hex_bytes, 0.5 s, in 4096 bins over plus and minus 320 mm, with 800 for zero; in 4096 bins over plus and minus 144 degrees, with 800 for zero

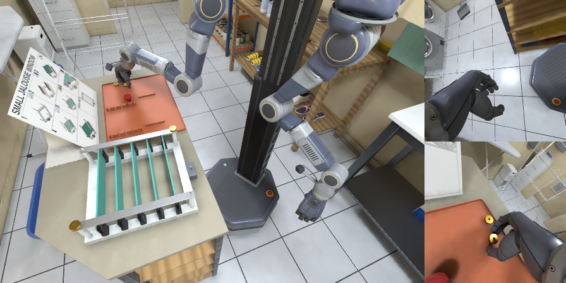R -443 668 951, 0 100 0, -75 0 66, 36, tips 15 21 124, 24 72 126, 6 73 125, -10 40 66, -22 39 60. L 391 841 364, 26 91 33, 56 -42 71, 38, tips 15 -20 124, 21 -73 125, 4 -74 125, -12 -74 122, -28 -76 110. Base. Camera 1547, 1 77 64, 100 -1 0

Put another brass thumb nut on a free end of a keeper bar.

800800800800800800CBF7FF8388028007C48008007C3800800800800800800800800800800800800800994800800800800800800800800800800800800800800800800800800
